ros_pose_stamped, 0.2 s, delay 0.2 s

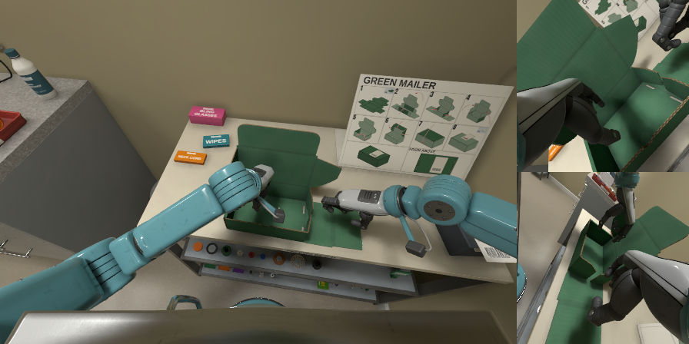R 347 -211 103, 4 6 -100, 52 85 7, 29, tips 16 17 107, 16 77 108, 6 44 74. L 405 -11 115, 0 0 -100, -94 35 0, 37, tips 15 -11 125, 15 -82 126, 6 -44 75. Base. Head 0 54. Camera 119 0 623, 58 0 -81, 0 -100 0
right_pose: {position: {x: 0.3470, y: -0.2113, z: 0.1025}, orientation: {x: 0.270, y: 0.962, z: 0.034, w: 0.010}}
right_gripper: {position: 0.0287}
right_thumb: {thumb_x: 0.0160, thumb_y: 0.0166, thumb_z: 0.1069}
right_index: {index_x: 0.0162, index_y: 0.0770, index_z: 0.1078}
right_middle: {middle_x: 0.0062, middle_y: 0.0435, middle_z: 0.0741}
left_pose: {position: {x: 0.4045, y: -0.0108, z: 0.1149}, orientation: {x: -0.570, y: 0.821, z: -0.002, w: 0.001}}
left_gripper: {position: 0.0374}
left_thumb: {thumb_x: 0.0153, thumb_y: -0.0107, thumb_z: 0.1245}
left_index: {index_x: 0.0148, index_y: -0.0824, index_z: 0.1257}
left_middle: {middle_x: 0.0064, middle_y: -0.0439, middle_z: 0.0747}
base: {forward: 0.0000, left: 0.0000, turn_left: 0.000}
head: {pan: -0.001, tilt: 0.950}

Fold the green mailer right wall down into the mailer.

right_pose: {position: {x: 0.3502, y: -0.2643, z: 0.0882}, orientation: {x: 0.144, y: 0.989, z: 0.039, w: 0.006}}
right_gripper: {position: 0.0289}
right_thumb: {thumb_x: 0.0159, thumb_y: 0.0164, thumb_z: 0.1068}
right_index: {index_x: 0.0154, index_y: 0.0774, index_z: 0.1071}
right_middle: {middle_x: 0.0062, middle_y: 0.0435, middle_z: 0.0735}
left_pose: {position: {x: 0.4042, y: -0.0104, z: 0.1146}, orientation: {x: -0.570, y: 0.822, z: -0.002, w: 0.001}}
left_gripper: {position: 0.0373}
left_thumb: {thumb_x: 0.0154, thumb_y: -0.0108, thumb_z: 0.1245}
left_index: {index_x: 0.0147, index_y: -0.0826, index_z: 0.1257}
left_middle: {middle_x: 0.0064, middle_y: -0.0439, middle_z: 0.0749}
base: {forward: -0.0001, left: 0.0000, turn_left: 0.000}
